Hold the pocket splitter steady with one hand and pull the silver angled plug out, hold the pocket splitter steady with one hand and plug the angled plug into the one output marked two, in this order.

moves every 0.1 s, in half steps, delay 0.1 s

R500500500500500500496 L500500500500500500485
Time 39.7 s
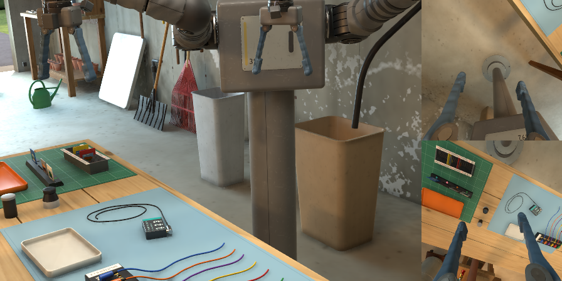C517 R410563606500600500591500459124e487529620 L543572633500600500409500541124e625516625

R513510489503488503500 L499506492501500504500
R536524474508468506492 L496518482501500510471
R558538458512448511500 L494528470501500516500
R572546449515436514495 L494536462502500520468
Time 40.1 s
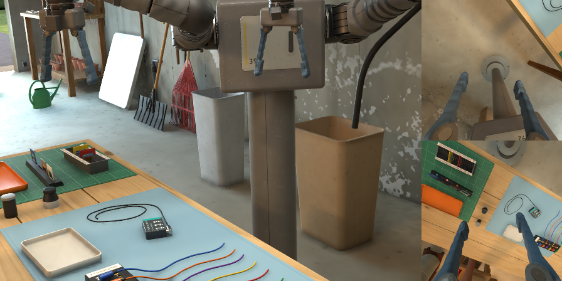C517 R413565604498600502594503467116e489530620 L542573632497600501409497541100e626517624

R573550447517432513500 L489540453502498525500
R575552446517432513496 L484548446503496528485
R574554444517430513500 L480552439502496533500
R572554445517430513496e572576514 L477556436503494535484
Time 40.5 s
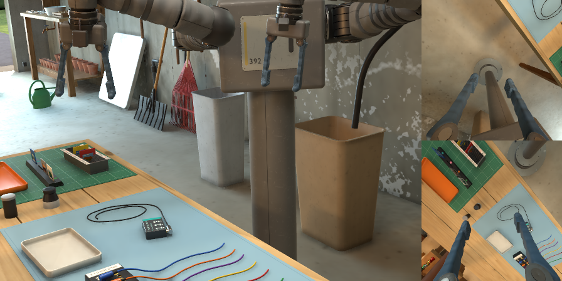C517 R425574595488599509599512507108e504540621 L540581623482598502410483539066e634529623

R572554445518430515500e551612513 L474554435502492537500
R570554443518432515496e532638513 L469554432501490535485
R571556441517432513500e518644517 L467552433499488536500
R571558441517430513500e511632522 L465552433499488536500
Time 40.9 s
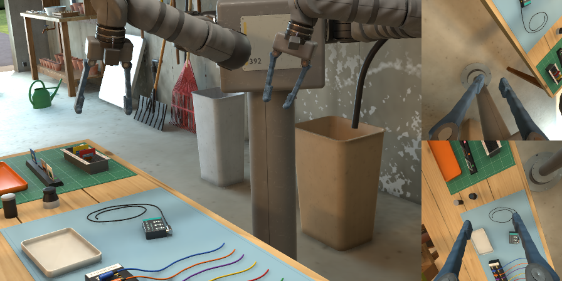C517 R435580587477597512590517539100e510552622 L536588614466594503412468536037e639540623

R558550453514444510500e504604520 L472544446499490530500
R539534470508462506500e494572515 L482528466500492519500
R518516486e485544507 L491514484499496509488
R518516484503480501500e489538506 L488512483499494511500
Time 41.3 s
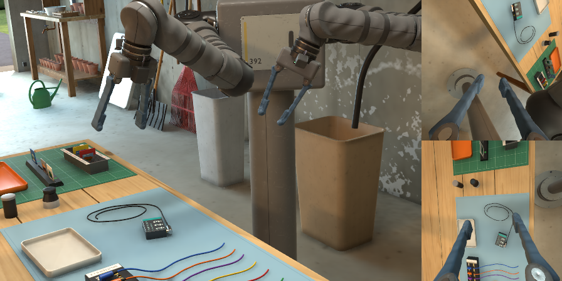C517 R443588580468594511574518564100e512570625 L532594607453588501416455531032e643552624

R532530470508466506500e496548514 L479524467499492517500
R551546456514448510500e499566521 L467536452500488525500
R560556446516438511500e496576527 L460544442502484531500
R563562443517434513500e495576529 L455546439500482534500
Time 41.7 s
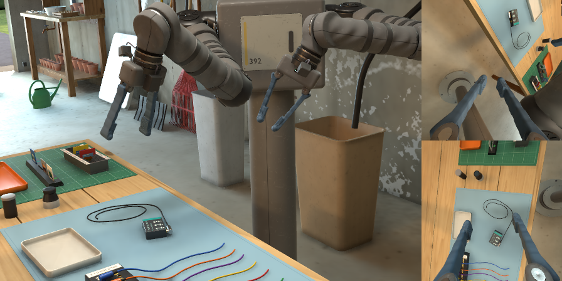C517 R448592576463593509561517578100e511577627 L529598602446584499419448528025e643558625

R563566441516432511500e493570530 L454546437500480534500
R561568442517430513500 L452546438500480532500
R557570441514430512500 L450544437500478532500
R553574443515430514500 L446544438500478532500
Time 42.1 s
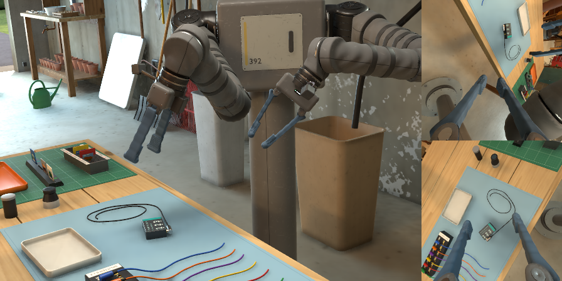C517 R459603566454589501523511597100e509591632 L521606591431572493428433519025e642573627

R548578442515430514500 L444542438500476532500
R542590442514436512500 L443542441500476532500
R533602441514442510500 L443540441499474530500
R517604448510458505500e435544513 L441538442499474530500
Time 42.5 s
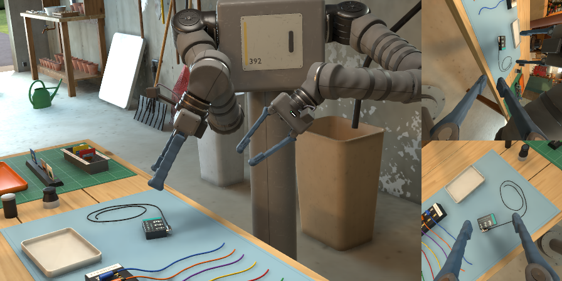C517 R465614558449585493492504600100e505598635 L513611583423562486437423511025e638582629

R500594460505474503500e440534509 L439538442499474530500
R490568476 L451530453499478523500
L467520471
R494516494 L485508486499492509500
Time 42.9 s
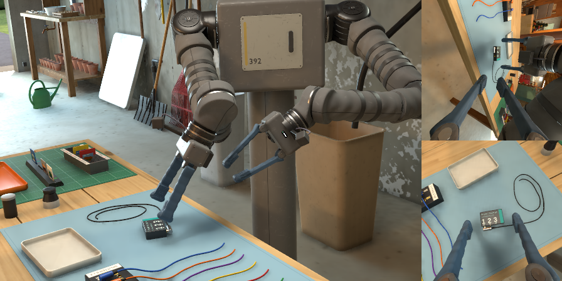C517 R466628552448585489477499597100e496603636 L505617575417551476447415503025e631593632

hold
hold
hold
R498502501500500500492
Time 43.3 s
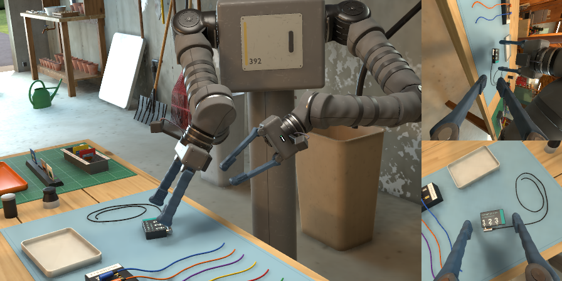C517 R465629551448585488477500597100e495604637 L503618574417549474449414502025e630596633

R489516497
R480532496500498500500
R470544493
R468548494
R475540494
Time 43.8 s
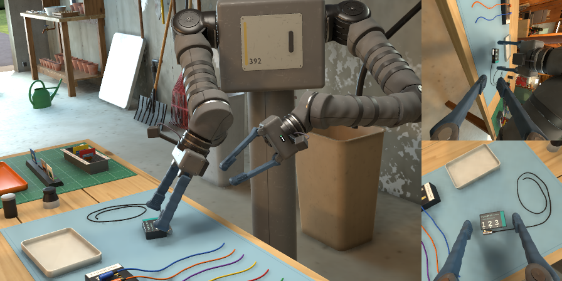C517 R463632551448585488476500597100e493605637 L503618574417549474449414503025e630596633

R484528497
hold
R496506499
hold
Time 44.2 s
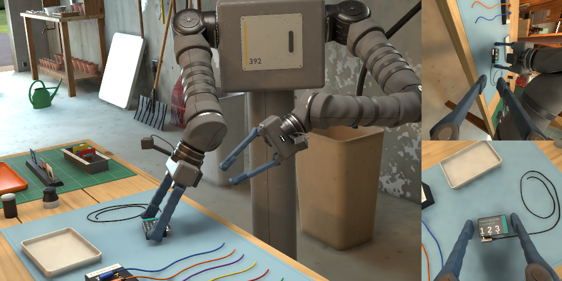C517 R460637550449585488476500597092e491607638 L503618574417549474449414503025e630596633

R499500498500500500460
R500500500500500500460
R500500500500500500460
R500500500498500501490
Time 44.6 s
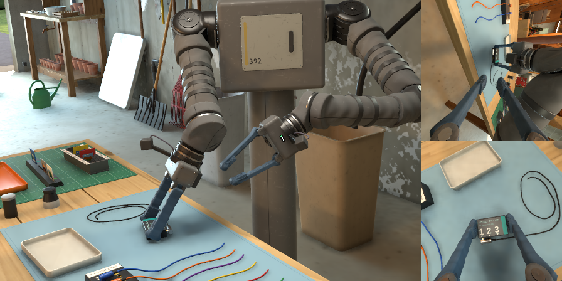C517 R459638550449585488476500597069e491606638 L503618574417549474449414503025e630596633

R500500500500500500490
R500500500500500500490
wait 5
R500496500503488491500 L475510483502492506497
R502490499507478483500 L450520468504482511496
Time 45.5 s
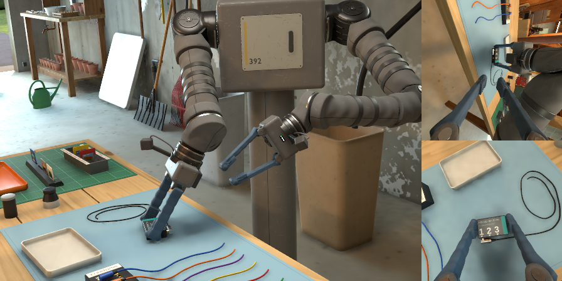C517 R460638550449585487475500597069e491607638 L503618573417548473449414502025e629596633

R502486499510468473500 L426528455506474517500e418558514
R501482502513466470500 L419530451504470520500
R501484504513464468500e471490488 L419532447505468522500
R500484506513464470500e467488488 L419532447503468522500
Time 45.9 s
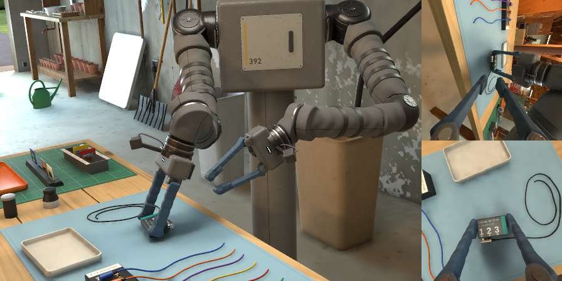C517 R460635550464592485459499591069e488606637 L492622566417542463458410493021e616604635

R498488507512468473500 L419532445503466522500
R498492507511474477500 L419532447505468522500
R499494504507482483500 L427530452504472518500
L439526461502478514500
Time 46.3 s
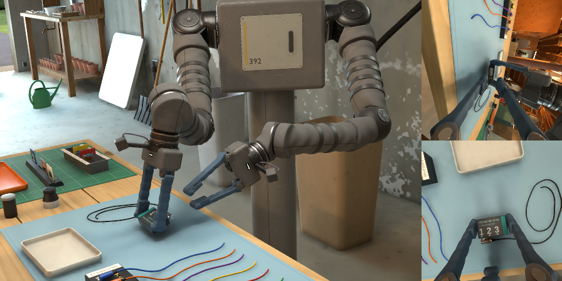C517 R460634551478597486446500584069e485605636 L481626559419534453469406486021e603610638

R499498503 L460518475
hold
L492504494
hold
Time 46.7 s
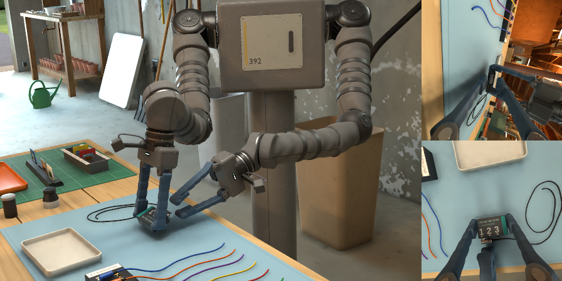C517 R459634551481597487444500583069e483604636 L474629555421531447474405483021e591613642

hold
hold
hold
L492504494
L483508487499498503500
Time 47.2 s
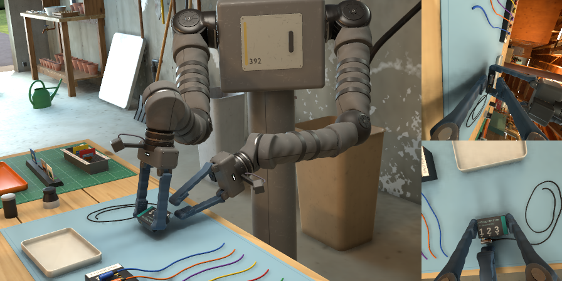C517 R459634551481597487444500583069e483604636 L474629555421531447474405483021e591613642

L475510481
L475510481
L480508483
L486506490
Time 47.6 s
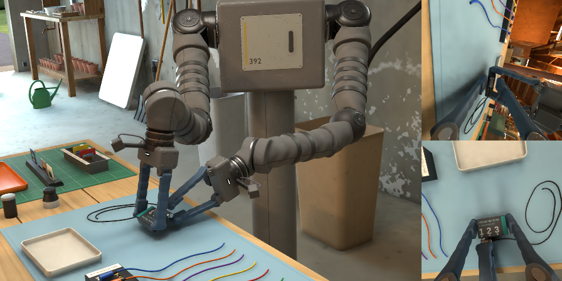C517 R459634551481597487444500583069e483604636 L471631552421530446476405483021e587611641

hold
L497502497
hold
L499500498500500500479
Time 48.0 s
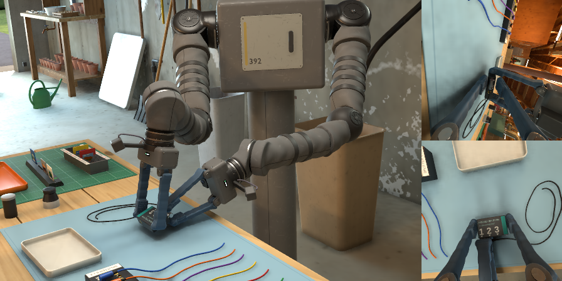C517 R459634551481597487444500583069e483604636 L469631551421530446476404483021e585610640

hold
hold
hold
hold
hold
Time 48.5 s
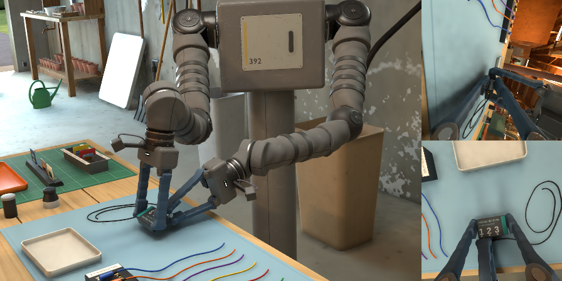C517 R459634551481597487444500583069e483604636 L469631551421530446476404483009e585610640

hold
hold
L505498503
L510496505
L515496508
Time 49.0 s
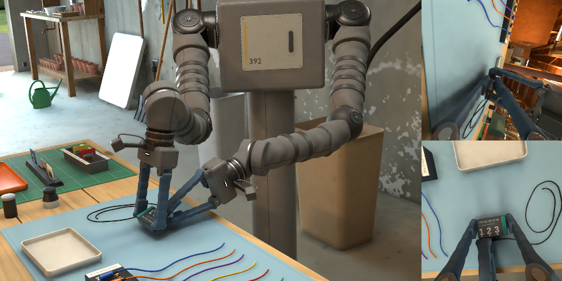C517 R459634551481597487444501583069e483604636 L470631551421530446475405483009e585610640

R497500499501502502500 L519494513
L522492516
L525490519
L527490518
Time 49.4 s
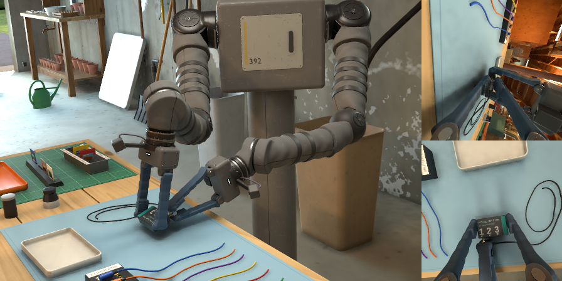C517 R460634552481597487444500583069e483604636 L472630553421530446476404483010e587611641

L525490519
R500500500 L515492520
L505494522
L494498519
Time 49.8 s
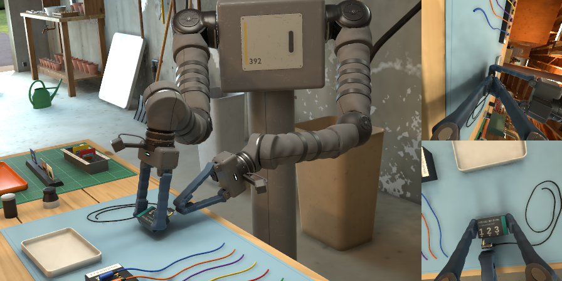C517 R459634551481597487444500583069e483604635 L475629556421530446476404483000e591614643

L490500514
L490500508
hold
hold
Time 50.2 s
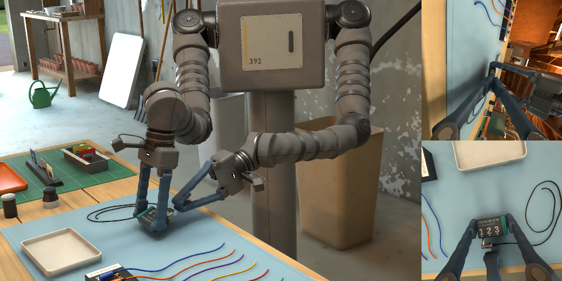C517 R459634551481597487444500583069e483604636 L474629558421530446476404483000e591616645

L504500494500500500521
L508500491501500502500
L510500486499500503500
L507502483
L501504483
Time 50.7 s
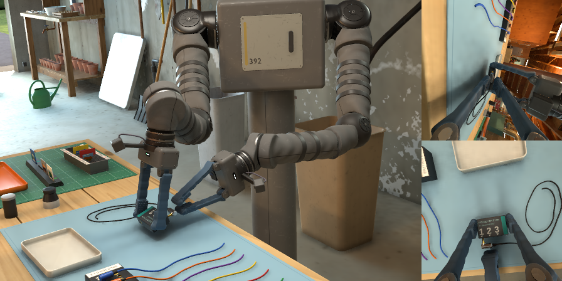C517 R459634551481597487444500583069e483604636 L475629557421529446476404483019e592615644

L492506484
L485506486
L483506487
L486504490
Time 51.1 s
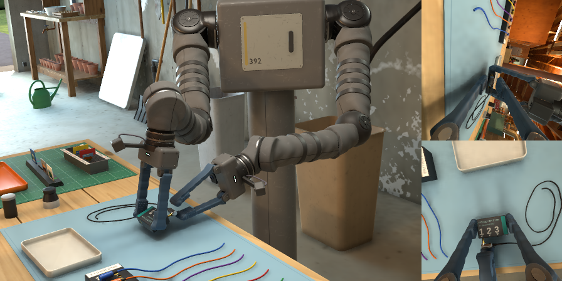C517 R459634551480597487444500583069e483604636 L474630554421528446477404484021e590613642

hold
L495502497
hold
hold
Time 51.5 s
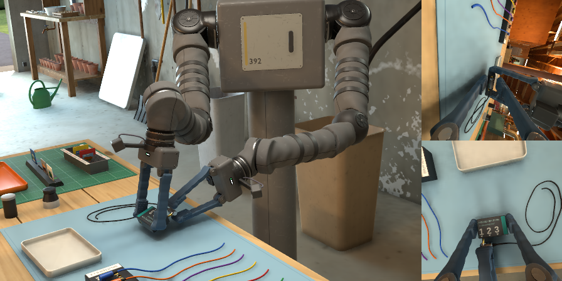C517 R459634551481597487444500583069e483604636 L472630553421528446477404484021e589612642

hold
L494502496
L492504494501500502479
L492504494
L494504496500500500500
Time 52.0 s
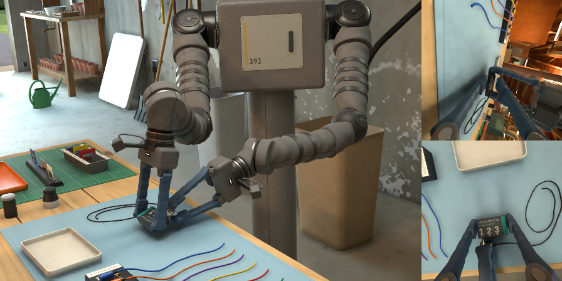C517 R459634551481597487444500583069e483604636 L472630553421528446477404484021e588611641

hold
hold
hold
hold
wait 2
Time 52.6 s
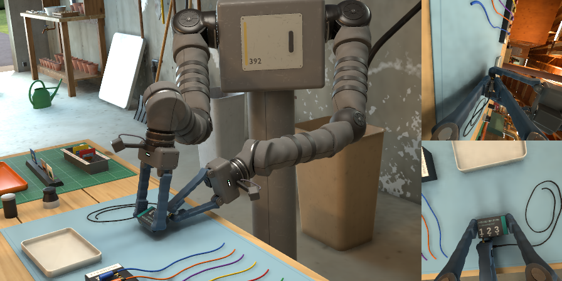C517 R459634551480597487444500583069e483604636 L471631552421528446477404484007e587611641

hold
L505498503
L508496506
L513496508
L514494510
L510496511
